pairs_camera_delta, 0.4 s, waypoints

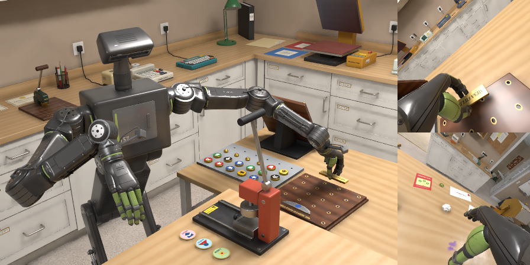R -185 207 1310, 4 91 40, 52 33 -79, 96, tips 15 -12 123, 21 106 124, 4 106 125, -13 107 122, -28 104 102. L 542 169 1927, 4 92 39, -73 29 -61, 24, tips 14 -27 124, 23 -65 125, 6 -65 125, -10 -43 56, -22 -42 51. Base. Camera 1822, -4 -92 -40

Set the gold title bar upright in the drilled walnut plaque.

R: position x=+0 y=+0 z=+0 thumb thumb_x=+0 thumb_y=+0 thumb_z=+0 | L: position x=-1 y=+22 z=+13 rotation rx=+0.0 ry=-0.4 rz=-0.1 grip=-15 thumb thumb_x=+1 thumb_y=-11 thumb_z=-2 index index_x=-1 index_y=+5 index_z=-1 middle middle_x=+0 middle_y=+6 middle_z=-2 ring ring_x=+0 ring_y=+0 ring_z=+0 little little_x=+0 little_y=+0 little_z=+0 | base forward=+0 left=+0 turn_left=+0.0
